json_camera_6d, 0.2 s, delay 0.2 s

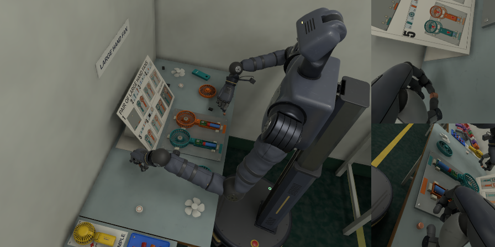R 215 -79 1552, -9 68 73, -40 65 -65, 11, tips 18 28 106, 17 66 108, 6 43 74, -10 40 66, -21 39 59. L -211 193 1293, -38 70 61, 51 70 -49, 1, tips 18 -34 106, 18 -57 108, 7 -43 64, -9 -40 58, -21 -40 52. Base. Camera 1169, 6 -64 -76
{"right": {"position": [0.215, -0.079, 1.552], "rotation": [0.913, 0.349, -0.213, -0.399, 0.648, -0.649], "gripper": 0.011, "thumb": [0.018, 0.028, 0.106], "index": [0.017, 0.066, 0.108], "middle": [0.006, 0.043, 0.074], "ring": [-0.010, 0.040, 0.066], "little": [-0.021, 0.039, 0.059]}, "left": {"position": [-0.211, 0.193, 1.293], "rotation": [0.774, -0.124, 0.621, 0.509, 0.705, -0.494], "gripper": 0.001, "thumb": [0.018, -0.034, 0.106], "index": [0.018, -0.057, 0.108], "middle": [0.007, -0.043, 0.064], "ring": [-0.009, -0.040, 0.058], "little": [-0.021, -0.040, 0.052]}, "base": [0.000, 0.000, 0.000]}

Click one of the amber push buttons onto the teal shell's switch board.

{"right": {"position": [0.215, -0.079, 1.552], "rotation": [0.913, 0.346, -0.214, -0.398, 0.650, -0.647], "gripper": 0.011, "thumb": [0.018, 0.028, 0.107], "index": [0.017, 0.066, 0.108], "middle": [0.006, 0.043, 0.074], "ring": [-0.010, 0.040, 0.065], "little": [-0.021, 0.039, 0.060]}, "left": {"position": [-0.129, 0.156, 1.327], "rotation": [0.800, -0.094, 0.592, 0.461, 0.727, -0.509], "gripper": 0.000, "thumb": [0.019, -0.043, 0.102], "index": [0.020, -0.048, 0.103], "middle": [0.007, -0.044, 0.063], "ring": [-0.010, -0.041, 0.057], "little": [-0.021, -0.041, 0.052]}, "base": [0.000, 0.000, 0.000]}
